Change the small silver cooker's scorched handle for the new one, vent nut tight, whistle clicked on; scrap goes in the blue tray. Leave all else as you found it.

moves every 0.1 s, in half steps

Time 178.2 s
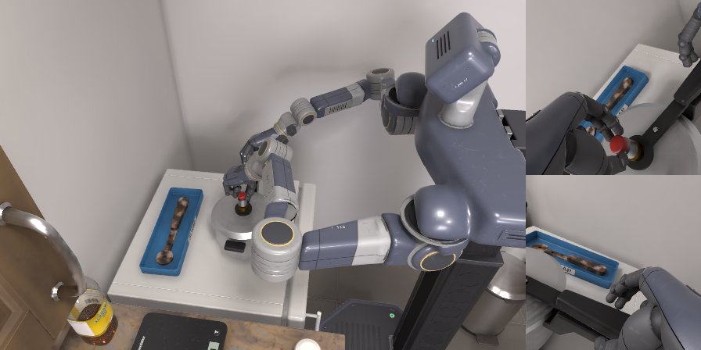C543 R490723496479592467403483515044t515517624i524576625m507576625r490540566l478539560e597678545 L481710451500600500588500453020t515471625i524436626m506436626r490460566l479461560e504652359

L501468498t500495500i500506500m500506500
L501474498t500494499i500507499m500507499
Lt500494500i500506500m500506500
L501500498t500495500i500505500m500506500
L503506497t500496500i500505500m500505500
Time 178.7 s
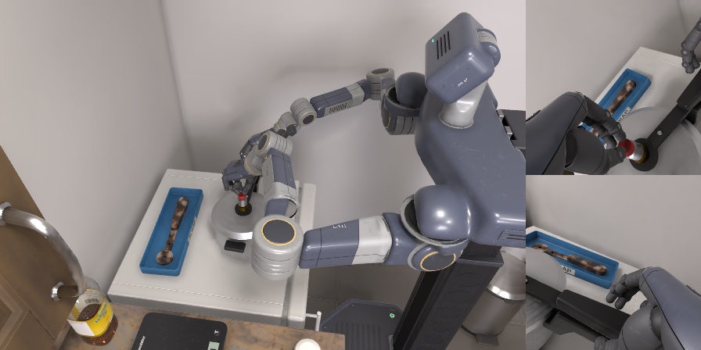C543 R490723496479592467403483515044t515517624i524576625m507576625r490540566l478539560e597678545 L481706451500600500588500453001t515462625i524446626m506447626r490460566l479461560e504651359

L503506497t500495500i500504500
L501508498t500498499i500502499
L501512498t501492497i499505498m499504498r500499499l500500499
L501516498t502485495i498507497m499507496r500500497l500500497
L503522497t502482493i498508497m499508496l501500497e499506504
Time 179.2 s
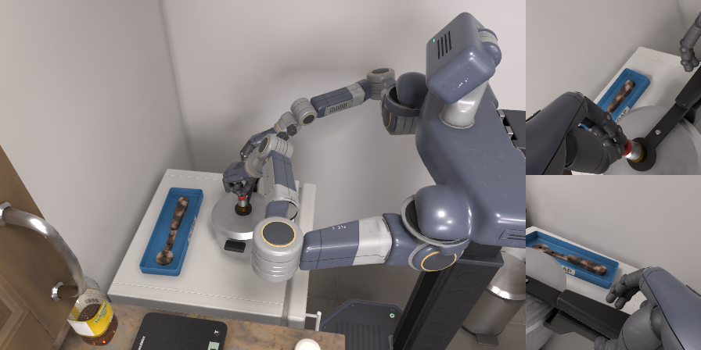C543 R491723496479592467403483515044t515517624i524576625m507576625r490540566l478539560e597678545 L481707451499600501588501453000t515458624i523451625m506451625r490460564l479461558e504652359

L501530496r500500497
L499534496r500500497l501499497
L497534497
Lr500500497l500500498
Lr499500497l500500498
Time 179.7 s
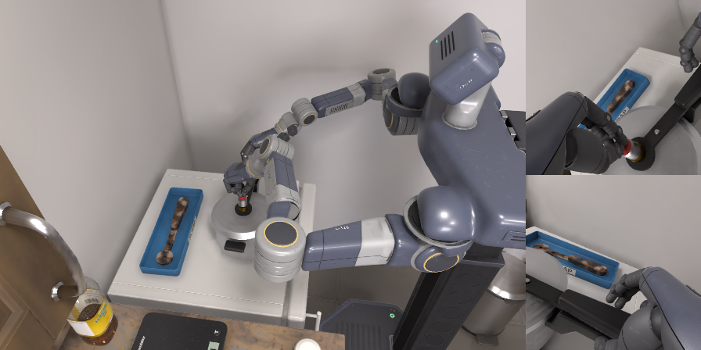C543 R491723496479592467403483515044t515517624i524576625m507576625r490540566l478539560e597678545 L482708451499600502588502453000t514458624i524452624m505452624r491460560l479461554e504652359

hold
R496496501t500495500i500505500m500505500 L499530496t502485494i498505498m500505497
R498478501t500487500i500513500m500514500 L499512496t501503501i501490503m501488503r500500501l500500501
R500460500502500499500t500480500i500521500m500521500 L504490493t500534504i502462505m501460505r500500502l500501503
R510446497507502502500t500476499i500520500m500524500 L519468480502504506500t501552500i501446501m501448502r500499505l500501506e507478473
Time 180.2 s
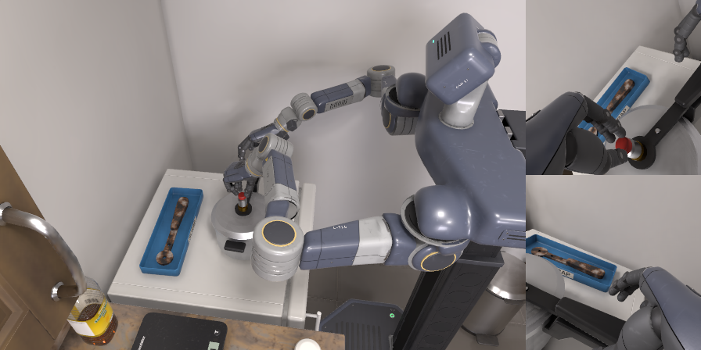C543 R490717497479592468403483515079t515500625i524595626m507594625r490540566l478539560e597676546 L482706451500600501588501453036t514478628i526427629m507426629r490460560l478461555e504651358

R526436490511504503500i500513499 L540456465508508512500t501545497i500456497m500459499r500500504e513472452
R547438482518508505500i500507499 L564460447511510516500i498478495m499478496l500499503e518482434
R558446478526510509500i500503499 L575474438512512519500r500500502l500500501e523490424
R559452480528512508500t500499500 L575482438512514519500r500500502
R556458483527512507500 L570486441511514517500l501500501
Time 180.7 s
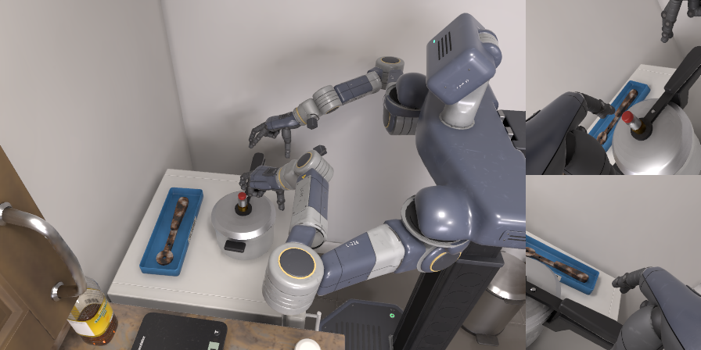C543 R504702493471595490406473519096t515487623i524606624m507606625r490540566l478539560e601669547 L499698436483598513580521444096t515512623i523398625m506393626r490460565l478461559e509647340

R550466485525510507500e492470502 L564488448511514517500
R542470485523508506500e485470507 L555490454510512514500
R532476488516506504500e480478502 L543492464507508510500
R523484493511504503500 L530496474504506507500
R513492496 L515498487
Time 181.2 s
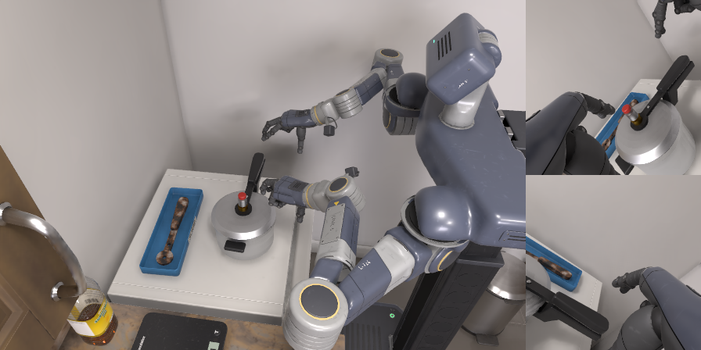C543 R512696491466594507408465520096t515488623i524606624m507606625r490540566l478539560e599662548 L510695427474594522572534440096t515512623i523398625m506393625r490460566l479461560e517650325

hold
L502500501500500500500
hold
L502500499
hold
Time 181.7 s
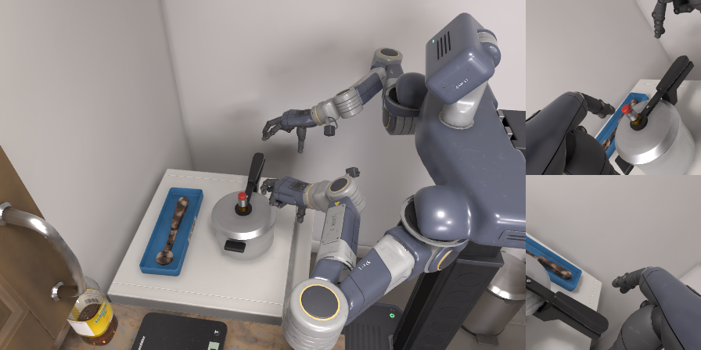C543 R512696491466594507408465520096t515488623i524606624m507606625r490540566l478539560e598662548 L510695427474594522572534440096t515512623i523398625m506393625r490460566l479461560e518650325

hold
L502500499
hold
hold
L502500499
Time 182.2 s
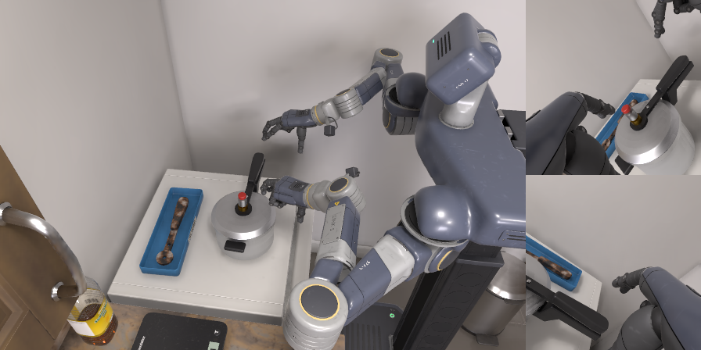C543 R512696491466594507408465520096t515488623i524606624m507606625r490540566l478539560e598662548 L510696427474594522572534440096t515512623i523398625m506393625r490460566l479461560e518650325

done
